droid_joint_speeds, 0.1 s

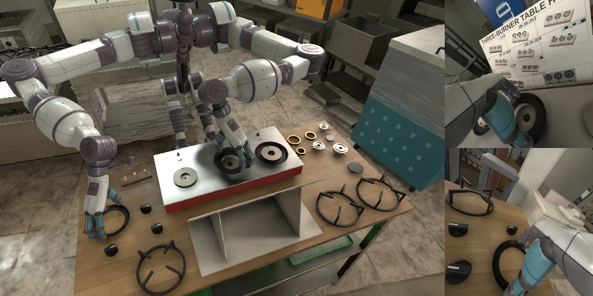R joints 123 70 -106 105 -130 66 -101, 759 -466 28, 1 0 -100, 86 -51 1, 113, tips 21 -9 153, 33 123 154, 9 125 155. L joints 118 27 -87 109 57 -104 106, 722 1 123, -5 -3 -100, -87 -49 6, 100, tips 21 2 153, 34 -115 155, 9 -120 154. Torso joints 403. Base. Camera 1336 -237 817, -68 22 -70, 33 94 -2

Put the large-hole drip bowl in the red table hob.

[0.00, 0.00, 0.00, 0.00, 0.00, 0.00, 0.00, 0.22, -0.001, 0.031, 0.005, 0.000, 0.000, 0.000, 0.000, -0.034, -0.001, -0.03, 0.00, -0.01, -0.02, -0.03, 0.02, 0.00, 0.29, 0.000, 0.000, 0.000, 0.000, 0.000, 0.000, 0.000, 0.000, 0.000, 0.000, 0.000, 0.000, 0.00]
